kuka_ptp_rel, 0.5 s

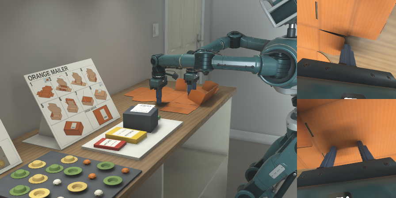R joints 99 12 -110 76 -77 75 -120, 515 -35 15, 0 0 -100, 0 100 0, 59. L joints 94 26 -103 56 -78 81 -152, 605 209 27, 0 -6 -100, 1 100 -6, 0. Torso joints 358. Base. Camera -134 1888 548, 41 -87 -27, -90 -43 0

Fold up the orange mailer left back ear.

R: PTP_REL {A1 -0.05, A2 0.03, A3 0.00, A4 -0.07, A5 0.01, A6 -0.02, A7 -0.10}
R: GRIP(59.7)
L: PTP_REL {A1 -3.54, A2 4.75, A3 8.30, A4 -1.08, A5 9.66, A6 -2.02, A7 -6.92}
L: GRIP(0.3)
